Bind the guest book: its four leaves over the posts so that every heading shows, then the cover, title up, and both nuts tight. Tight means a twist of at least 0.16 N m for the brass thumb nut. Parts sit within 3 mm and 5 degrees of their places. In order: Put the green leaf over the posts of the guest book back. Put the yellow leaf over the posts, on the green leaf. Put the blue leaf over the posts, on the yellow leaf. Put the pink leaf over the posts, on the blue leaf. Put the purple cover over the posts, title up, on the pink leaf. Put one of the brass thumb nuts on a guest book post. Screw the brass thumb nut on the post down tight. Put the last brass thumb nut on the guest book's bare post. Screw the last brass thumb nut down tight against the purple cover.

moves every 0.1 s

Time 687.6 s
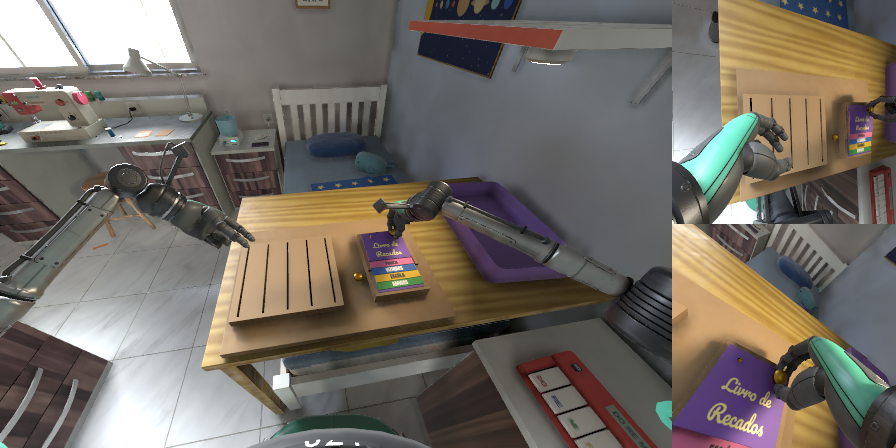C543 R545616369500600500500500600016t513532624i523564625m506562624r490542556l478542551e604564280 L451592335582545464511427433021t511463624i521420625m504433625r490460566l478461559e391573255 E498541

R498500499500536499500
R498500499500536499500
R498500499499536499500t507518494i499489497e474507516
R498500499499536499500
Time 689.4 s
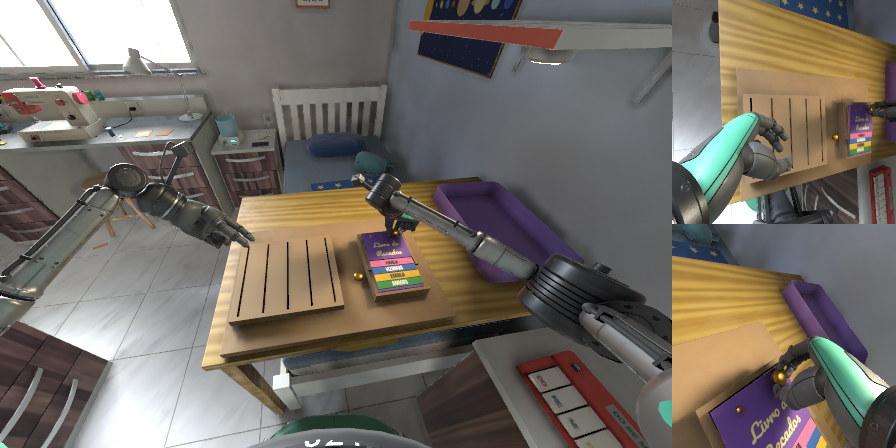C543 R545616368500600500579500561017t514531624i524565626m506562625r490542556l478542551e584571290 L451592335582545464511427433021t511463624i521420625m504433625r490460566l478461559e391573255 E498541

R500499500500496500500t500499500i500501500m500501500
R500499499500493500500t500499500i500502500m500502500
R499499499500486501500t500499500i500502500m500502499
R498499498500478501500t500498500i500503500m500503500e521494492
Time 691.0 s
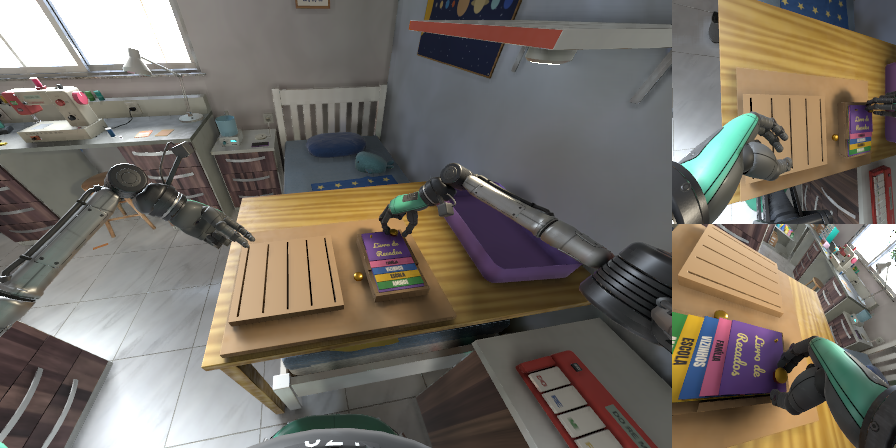C543 R546616369500600500403500523034t515522624i524571625m506571626r490540566l479540559e598561287 L451592335582545464511427433021t511463624i521420625m504433625r490460566l478461559e391573255 E498541

R496499501500453500500
R495499501501460500500
R497499500500476500500
hold
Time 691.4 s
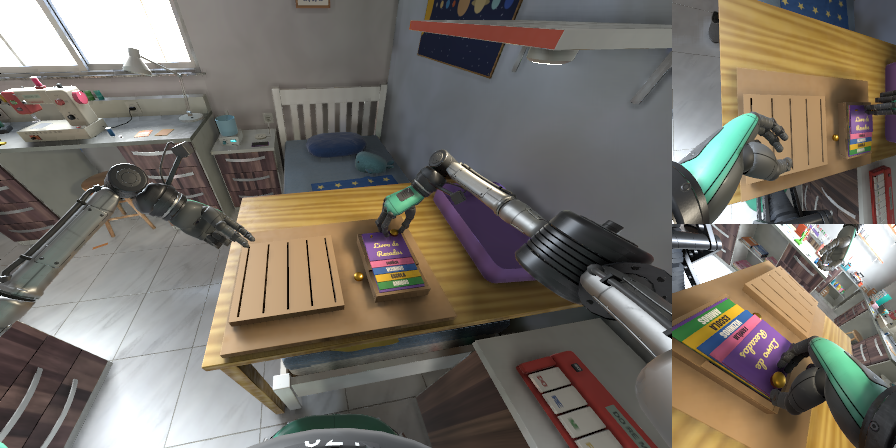C543 R545616369499600500403499477034t515522624i524571625m506571626r490540566l479539559e581557298 L451592335582545464511427433021t511463624i521420625m504433625r490460566l478461559e392573255 E498541

hold
hold
hold
hold
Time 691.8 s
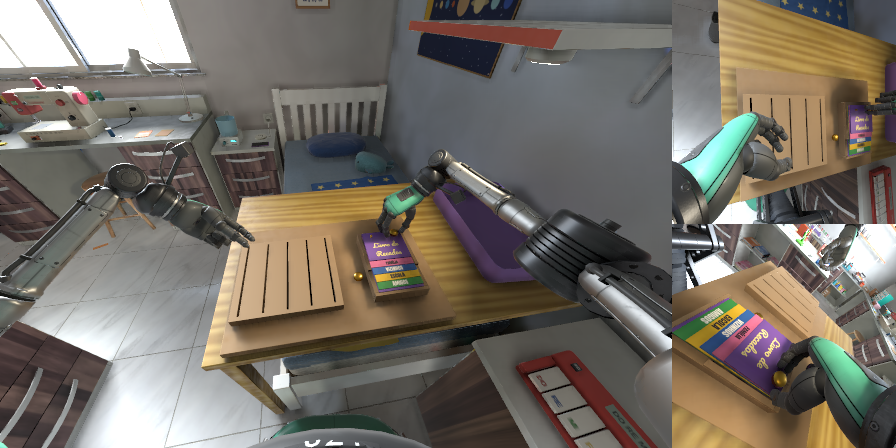C543 R545616369500600500403500477034t515522624i524571625m506571626r490540566l479539559e580557298 L451592335582545464511427433021t511463624i521420625m504433625r490460566l478461559e391573255 E498541

hold
R499500501
hold
hold
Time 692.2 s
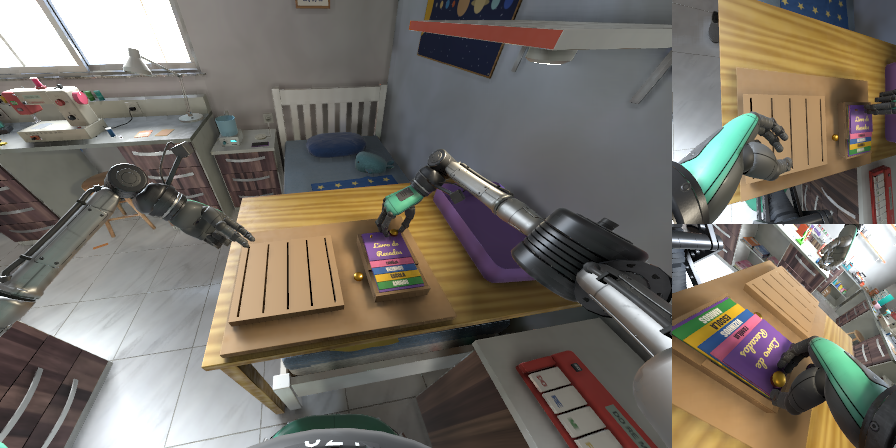C543 R544616370500600500403500477034t515522624i524571625m506571626r490540566l479539559e579557298 L451592335582545464511427433021t511463624i521420625m504433625r490460566l478461559e391573255 E498541

hold
R500500500500501500500t500504500i500497500m500495500
R499500500500502500500t500505500i500496500m500494500
R499500500500503500500i500496500m500494500
R499500500500504500500t500504500i500496500m500494500
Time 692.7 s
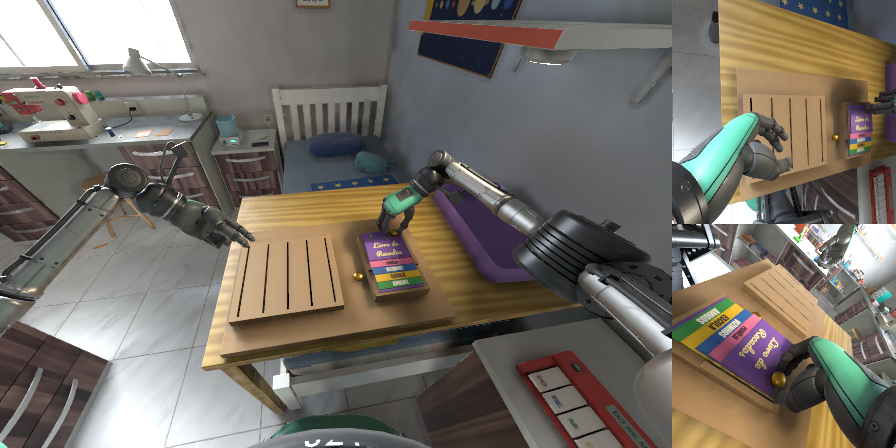C543 R544616370500600500402500479026t515526624i524567625m506566626r490540566l479539559e580557298 L451592335582545464511427433021t511463624i521420625m504433625r490460566l478461559e391573255 E498541

R500500499500506500500t500499500i500496500m500494500
R500500500501508500500i500496500m500494500e515501494
R501500500500512500500i500495500m500494500
R501500499500517500500i500495500m500494500
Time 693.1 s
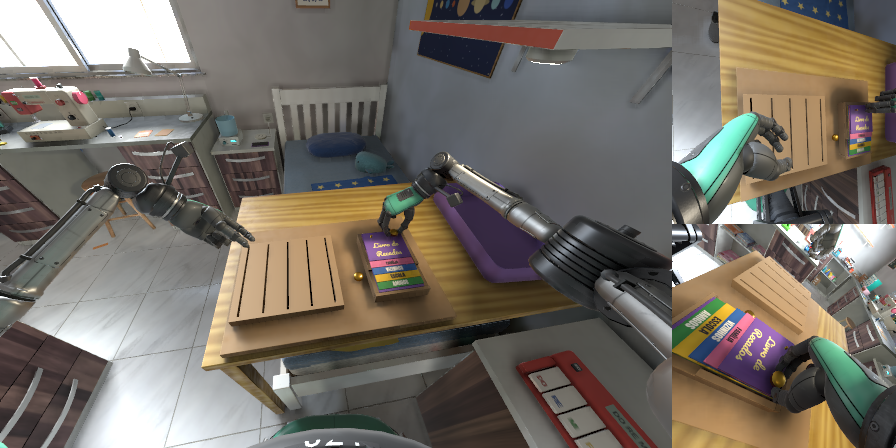C543 R544616370500600500400500492021t515525624i524563625m506559626r490540566l479539559e586558295 L451592335582545464511427433021t511463624i521420625m504433625r490460566l478461559e391573255 E498541

R501500499500524500500i500501500m500496499
R502500499500530500500t501510498i500498499m500497498r500500499
R502501499500532500500t503518496i499495498m500494496r500500497l501500498
R501500498500533500500t504523494i499491497m499491495
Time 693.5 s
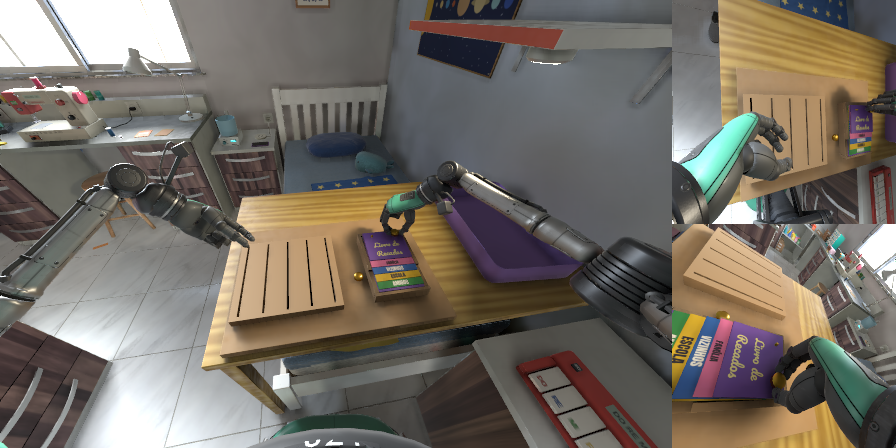C543 R545616370500600500405500532018t513527624i524561625m506558626r490540565l479539559e597561287 L451592335582545464511427433021t511463624i521420625m504433625r490460566l478461559e391573255 E498541

R500500498500533500500t504520494m499490495r500500497l501500497
R499500498501533500500t504520494i498491497m499488495r500500497l501500497
R499500499501533500500r500500497e514493490
R499500499500531500500t505519494r500500497l500500498
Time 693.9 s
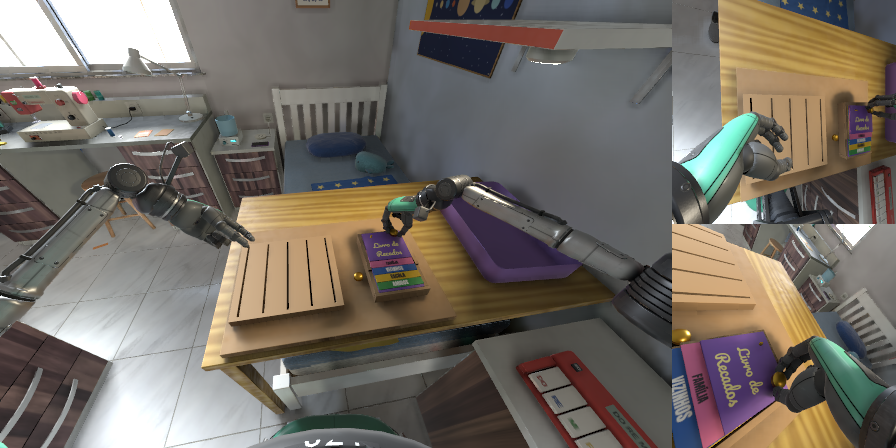C543 R544616370500600500431500573016t513528624i523560625m506558626r491540561l480539555e605559282 L451592335582545464511427433021t511463624i521420625m504433625r490460566l478461559e391573255 E498541

R499499500500520500500r500500497l500500498
hold
Rt506520494r500501497l500501498
hold
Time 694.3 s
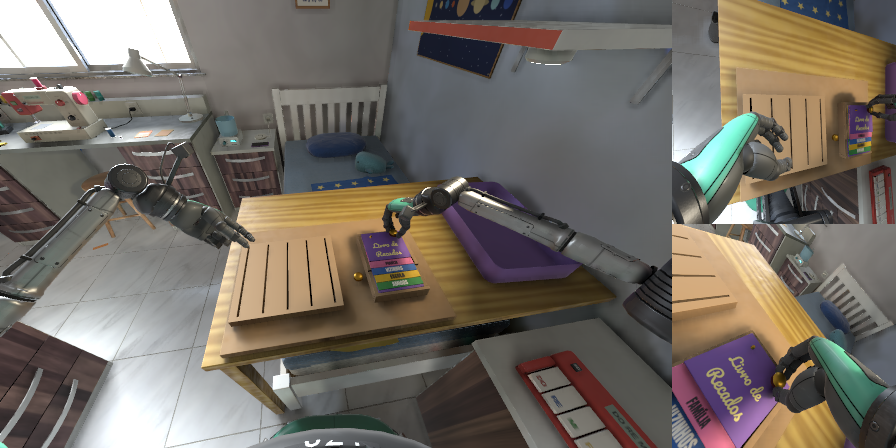C543 R544616370500600501445499584016t513528624i523560625m506558626r491540558l479539553e606559281 L451592335582545464511427433021t511463624i521420625m504433625r490460566l478461559e391573255 E498541

Rt507524492i499490496m500487493
R500500499499504500500t507531488i498486495m499484492r499501499l500501499
R500500499499508500500t507532487m499483491
R499500499500513499500r499501499l500501499
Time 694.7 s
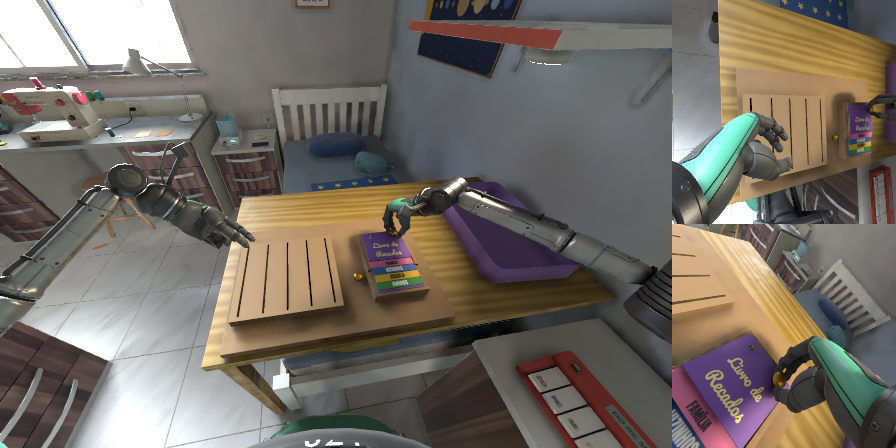C543 R545616370499600500450500586015t513528624i523560625m506557625r490541557l479541552e606559280 L451592335582545464511427433021t511463624i521420625m504433625r490460566l478461559e391573255 E498541

R499500499500516499500t508531487i498485494r500502499l500501499
R499500498500517500500t507532487
R499500497499518500500t508532487
R499500498499518499500
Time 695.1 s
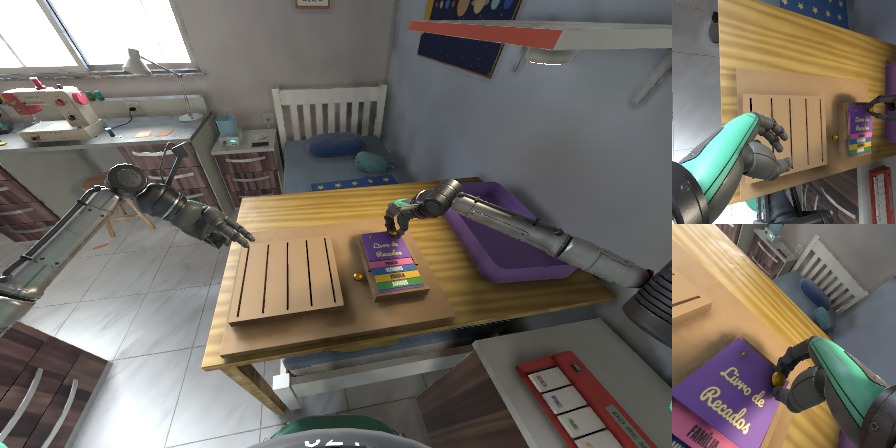C543 R545616370499600501472499596015t513528624i525559625m510558625r490543556l478542551e606560280 L451592335582545464511427433021t511463624i521420625m504433625r490460566l478461559e391573255 E498541

R499500498499518499500
R499500498499518500500t511532487i496487495m495481490
R499500499499517500500
R499500499500511499500
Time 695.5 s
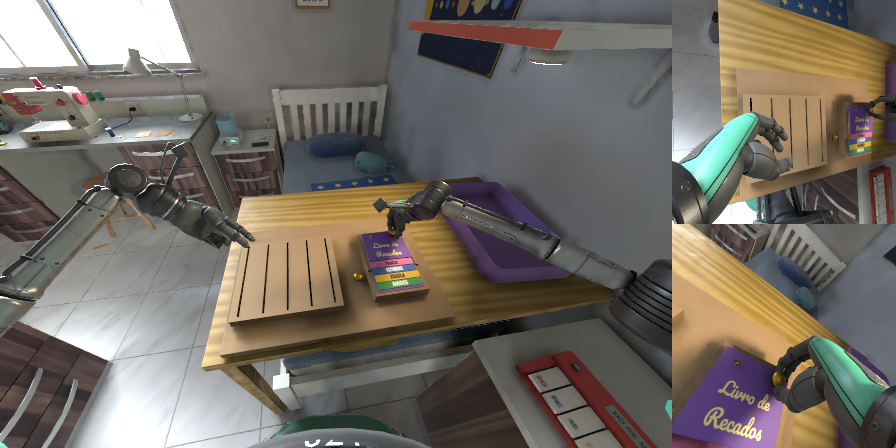C543 R545617370499600500497500600015t513529624i524560625m506557625r490543556l478542551e604562281 L451592335582545464511427433021t511463624i521420625m504433625r490460566l478461559e391573255 E498541

Rt511532487i497486494m499483491
hold
hold
R498500499499504500500
